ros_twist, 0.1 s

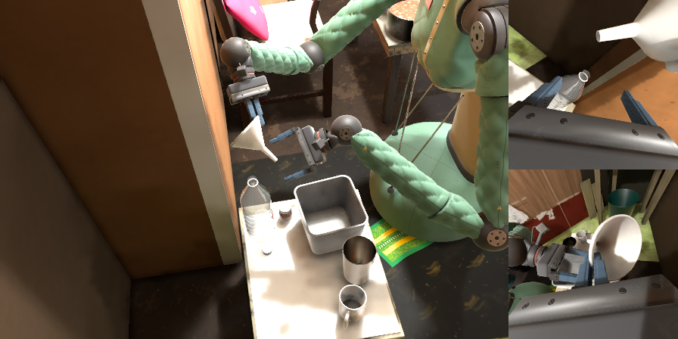R 726 255 867, -16 79 -59, 97 24 6, 6. L 675 294 738, 92 1 -38, 20 -86 47, 110. Camera 754 1245 1866, 0 -64 -77, -99 12 -10

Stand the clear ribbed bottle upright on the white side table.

right_twist: {linear: {x: 0.015, y: 0.020, z: 0.027}, angular: {x: -0.44, y: -0.52, z: 0.05}}
right_gripper: {position: 0.006}
left_twist: {linear: {x: 0.024, y: -0.032, z: -0.094}, angular: {x: 0.70, y: 0.13, z: -0.02}}
left_gripper: {position: 0.110}
